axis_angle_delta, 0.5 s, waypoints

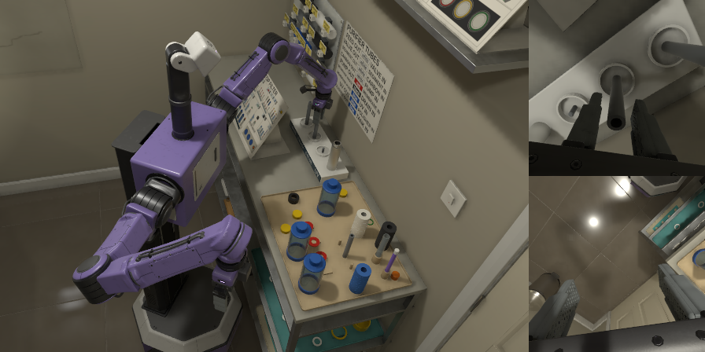R 380 -409 400, 0 0 -100, 0 100 0, 94. L 363 648 150, 0 0 -100, 15 99 0, 36. Base. Camera 583 -925 1366, -19 67 -72, 94 34 7

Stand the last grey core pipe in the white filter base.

right position: 0.0 0.0 0.0
left position: 0.9 -1.9 5.8; rotation: 0.00 -0.06 1.00 1.5
base: 0.0 0.0 0.0
